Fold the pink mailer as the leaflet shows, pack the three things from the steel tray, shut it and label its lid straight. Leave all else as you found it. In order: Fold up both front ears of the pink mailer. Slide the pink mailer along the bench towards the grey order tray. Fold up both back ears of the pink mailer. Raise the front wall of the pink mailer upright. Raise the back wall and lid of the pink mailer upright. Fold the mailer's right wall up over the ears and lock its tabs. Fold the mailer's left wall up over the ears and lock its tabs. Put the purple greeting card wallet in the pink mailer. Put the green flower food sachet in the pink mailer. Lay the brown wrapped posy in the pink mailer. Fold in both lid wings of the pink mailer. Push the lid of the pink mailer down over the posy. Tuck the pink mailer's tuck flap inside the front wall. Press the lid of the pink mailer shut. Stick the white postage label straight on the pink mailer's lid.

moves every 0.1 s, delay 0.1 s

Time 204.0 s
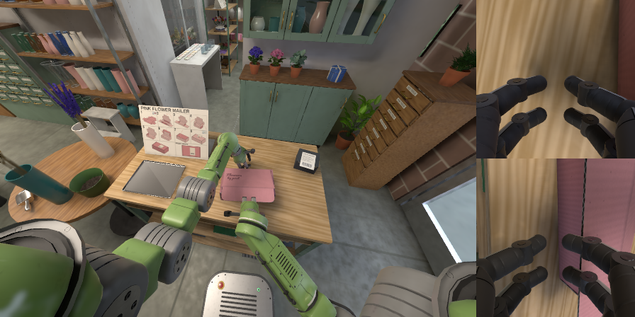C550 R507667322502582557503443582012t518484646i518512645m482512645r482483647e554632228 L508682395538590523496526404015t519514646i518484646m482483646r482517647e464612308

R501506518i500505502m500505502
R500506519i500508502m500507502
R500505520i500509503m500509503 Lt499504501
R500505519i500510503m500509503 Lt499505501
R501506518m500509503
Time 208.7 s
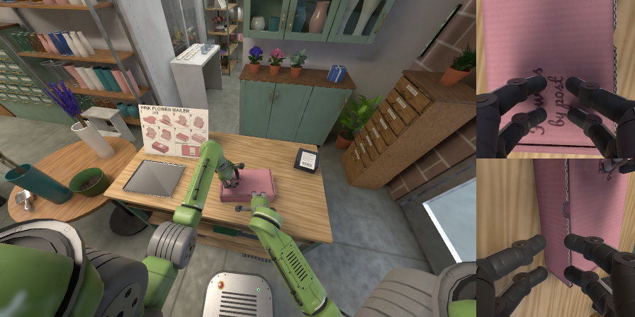C550 R519664325502578562504438578016t518484646i518516646m482516647r482483647e557630221 L491669355531594510495512401017t518517646i518484646m482483646r482520647e454618274

R518491490 L500510497r500500501
R511495494501500500500
R504499499 L499509500r500502502
hold
hold
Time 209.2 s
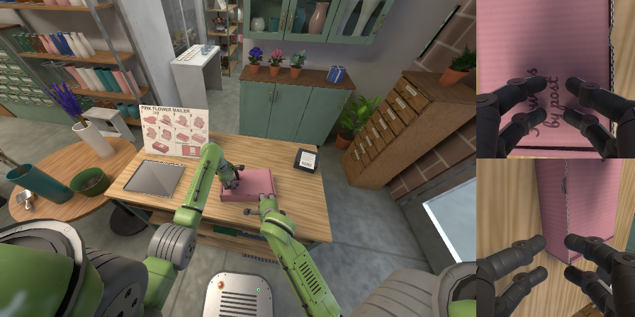C550 R524661323502577564503436577016t518484646i518516646m482516647r482483647e558628217 L491670355531594511496513401017t518517646i518484646m482483646r482516645e454618274

Lr500504503
R499500501
R499500502 Lr500503503
R499501503 Lr500503504
hold
Lr500504504
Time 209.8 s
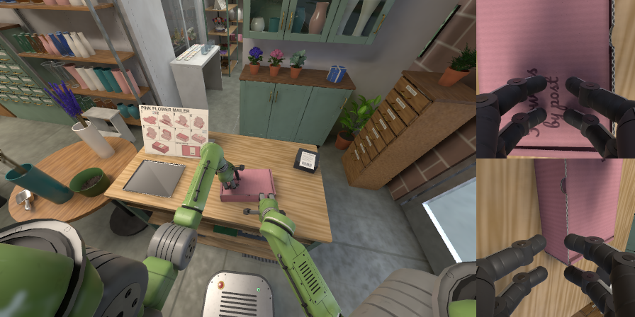C550 R524661323503577564503436577016t518484646i518516646m482516647r482483647e558628217 L491670355531595511496512401017t518517646i518484646m482483646r482516646e454618274

Lr500504504
hold
L499506501
L500499501
L497489501
L493478501
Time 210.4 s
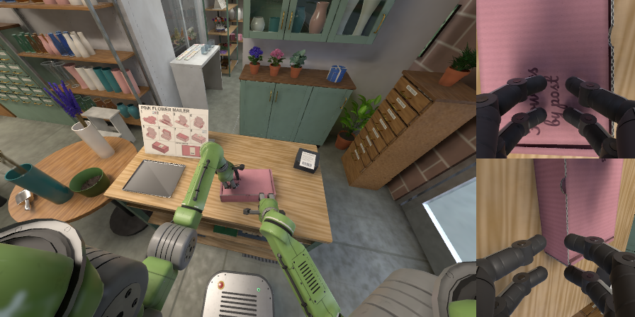C550 R524661323503577564503436577016t518484646i518516646m482516647r482483647e558628216 L490668354531595510496512401017t518517646i518484646m482483646r482519650e454617273

L487467499r500500498e497493501
Re500501500 L482461497r500497497e496497504
L483466498e496495504
L490482499e498494503
L497495500e500497501
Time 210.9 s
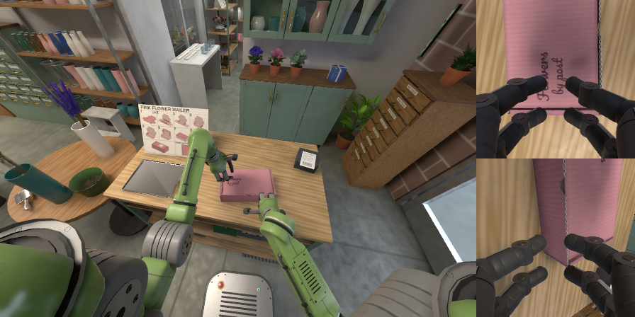C550 R524661323503577564503436577016t518484646i518516646m482516647r482483647e558628216 L483652354532594511496513401017t518517646i518484646m482483646r482517647e452614275

R500500500 Le500500501
hold
R507499504502502499500t500495501i500505500m500505500r500496500 Le500495498
R523500515506505499500
R535500524509506498500t500496500i500504500
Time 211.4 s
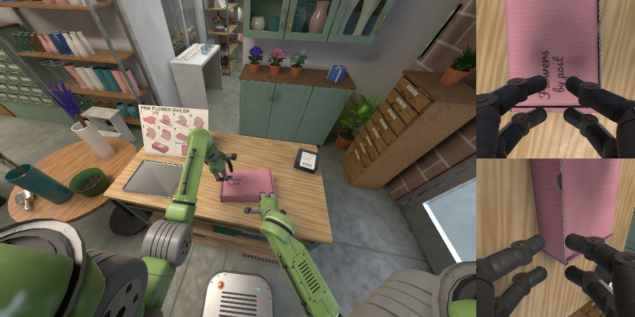C550 R528662326505574567505433574023t518481647i518520646m482519647r482481647e557629215 L483653354531594510495512401017t518517646i518484646m482483646r482516647e452614274

R540500527510507497500
R540499527510507497500
R540500527510507498500
R540500527511507498500
R540499527511508497500
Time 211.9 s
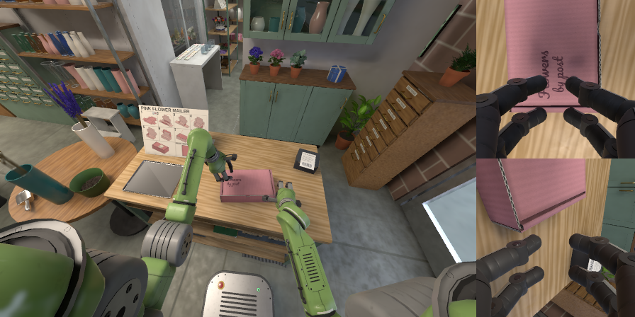C550 R550662342517561577511421560026t518479646i518521647m482521647r482480647e549633217 L483653354531594510496512401017t518517646i518484646m482483646r482516647e452614274

R540499527510508497500
R540499528510507497500
R539500528510507497500
R538501527511507498500
R536504525511506497500
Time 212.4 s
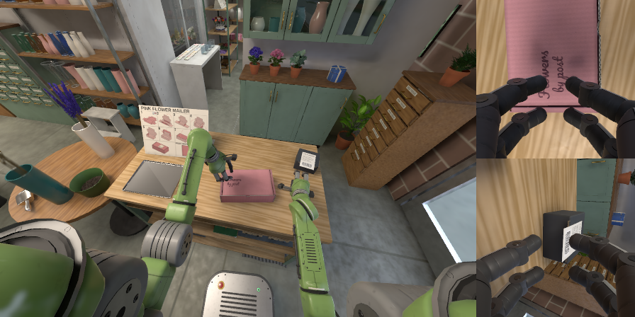C550 R572662357530545584514411543026t518479646i518521647m482521647r482479647e545638228 L483653354531594510496512401017t518517646i518484646m482483646r482516647e452614274

R531510523511505497500
R524518521511504496500
R517527518512503495500
R509526513510501496500
R502514506506500498500
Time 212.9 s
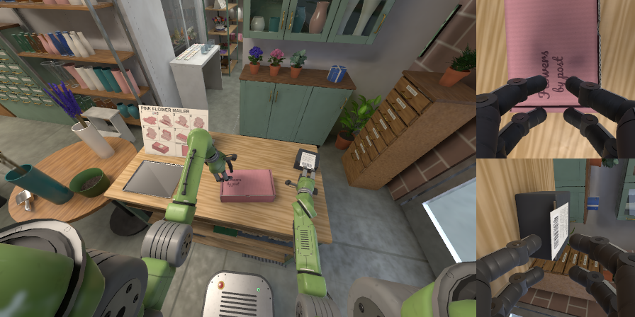C550 R584672368538526589510403524026t518479646i518521647m482521647r482479647e546645237 L483653354531594510496512401017t518517646i518484646m482483646r482516647e452614274

hold
R499499498500500500500
hold
hold
R505502512
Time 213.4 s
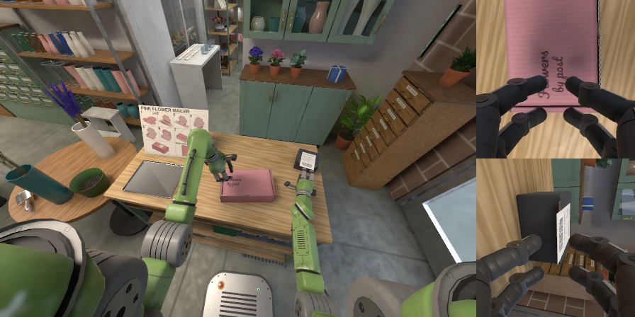C550 R584673369538524589509403522026t518479646i518521647m482521647r482479647e546646238 L483653354531594510496512401017t518517646i518484646m482483646r482516647e452614274

R510505524
R511505525
R509504520
R507502516
R505501512
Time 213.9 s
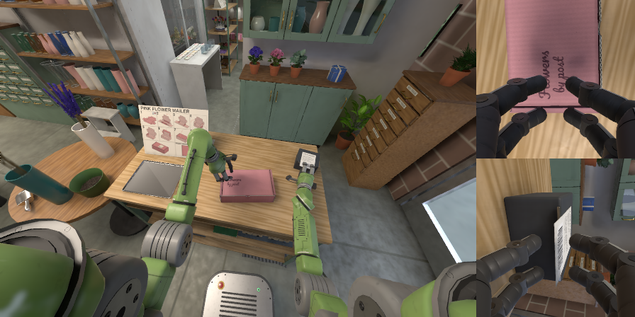C550 R589675380538524589509403522026t518479646i518521647m482521647r482479647e549646249 L483653354531594510496512401017t518517646i518484646m482483646r482516647e452614273

R503500507
hold
hold
R499499499
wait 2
R500498498
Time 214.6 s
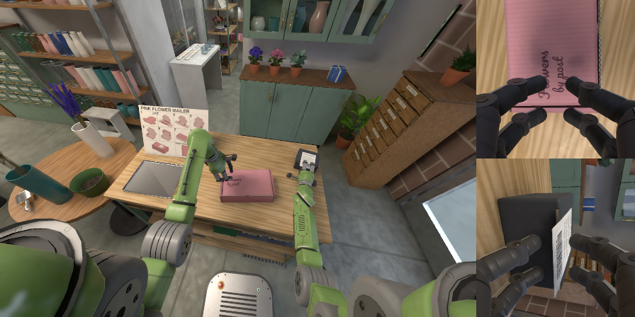C550 R590675382538524589509403522026t518479646i518521647m482521647r482479647e550645252 L483653354531594510496512401017t518517646i518484646m482483646r482516647e452614274

R500498497
R500498497
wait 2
Ri500499500m500499500r500502500
Rt500504500i500495500m500495500r500506500
hold
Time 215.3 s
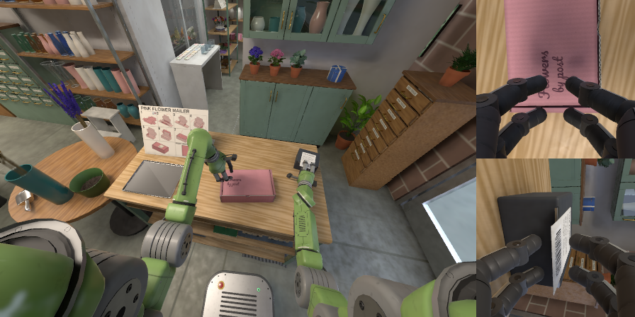C550 R590675382538524589509403522025t518479646i518521647m482521647r482480647e549645252 L483653354531594510496512401017t518517646i518484646m482483646r482516647e452614274

Rt500504500i500495500m500495500r500506500
Rt500504500i500495500m500495500r500506500
Rt500504500i500495500m500495500r500506500
Rt500504500i500495500m500495500r500506500
Rt500504500i500495500m500495500r500506500
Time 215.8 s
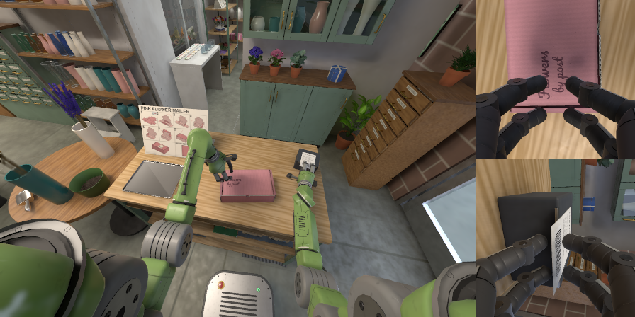C550 R590675382538524589509403522012t518486646i518514647m482514647r482489647e549645252 L483653354531594510496512401017t518517646i518484646m482483646r482516647e452614274

Rt500504500i500495500m500495500r500506500
Rt500504500i500495500m500494500
Rt500504500i500495500m500494500
Rt500504500i500500499m500499499r500502499
Ri500498499m500497498r500504498
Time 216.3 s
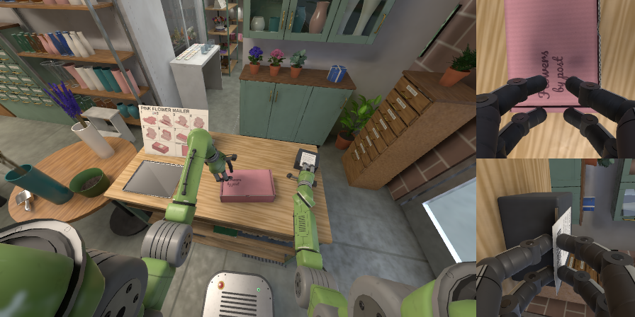C550 R590675382538524589510403522000t518492646i518508647m482508648r482493648e549645252 L483653354531594510496512401017t518517646i518484646m482483646r482516647e452614274

Rt500506497i500488494m500487494r500514493
Rt500511494i500479490m500478489r500522488
Rt500515491i500474486m500473485r500527484
Rm500474486
Rt500514492i500476487r500526485
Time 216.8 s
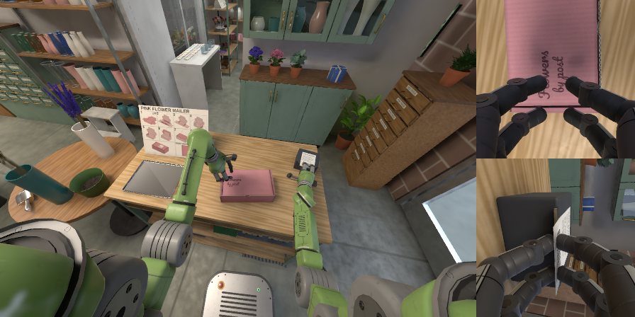C550 R590675382538524589509403522000t518495645i518506646m482506647r482495647e549645252 L483653354531594510496512401017t518517646i518484646m482483646r482516647e452614274

hold
hold
R500494498498500501500
R500487498497500501500
R499482496496500502500
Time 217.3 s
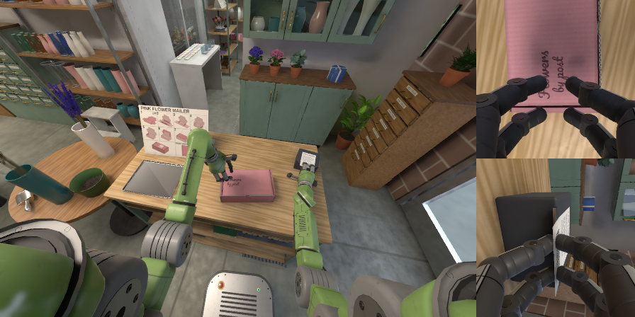C550 R590673382538526589510403524000t518495645i518506646m482506646r482495647e549644251 L483653354531594510496512401017t518517646i518484646m482483646r482516647e452614273

R498477494495500502500
R497473493495500502500
R496472492496500502500
R495471490
R495472489
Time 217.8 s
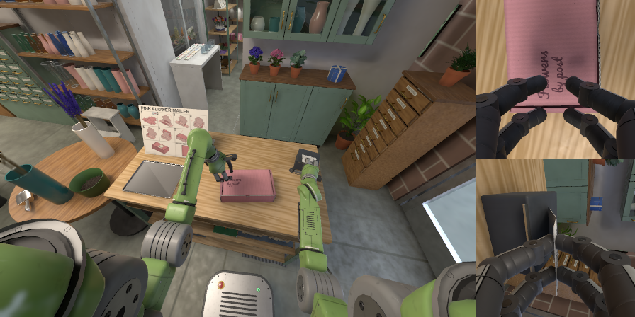C550 R588661379537534586514406531000t518495645i518506646m482506647r482495647e549639248 L483653354531594510495512401017t518517646i518484646m482483646r482516647e452614274

R497482492
hold
hold
hold
hold
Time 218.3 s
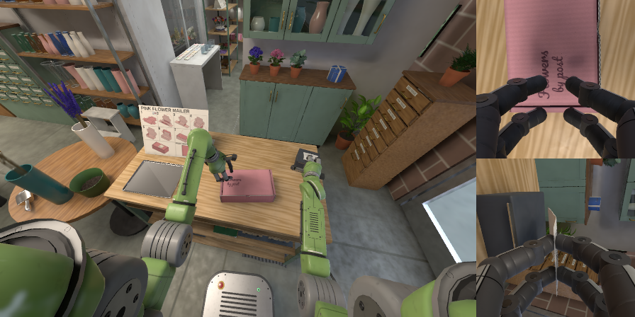C550 R587655376537534586514406531000t518495645i518506646m482506647r482495647e548638246 L483653354531594510495512401017t518517646i518484646m482483646r482516647e452614274

hold
R479499492500497500500 L512498510500498506500t500499500i500502500m500502500r500497499
R459500486500493500500 L524497522500497512500t500494498i500508497m500508497r500490496
R451501485500492500500 L529496527501496514500t500499500i500502500m500502500r500497499
R451501485500492500500 L529497527501496514500i500499501m500499501r500502501
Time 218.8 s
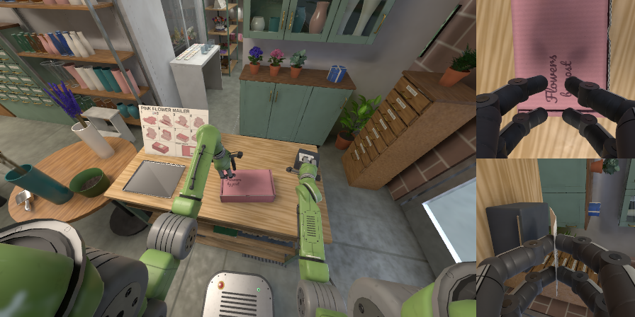C550 R576655373532534588512406532000t518495645i518506646m482506647r482495647e547638240 L489653360520597511497511401010t518513645i518488645m482488645r482511645e459610283

R451501484500492500500 L530497527501496514500
R451501484500492500500 L527496525501496513500
R451501484501491500500 L517496515
R450501484501491500500 L506497504502499502500i500499500
R449500484500492500500
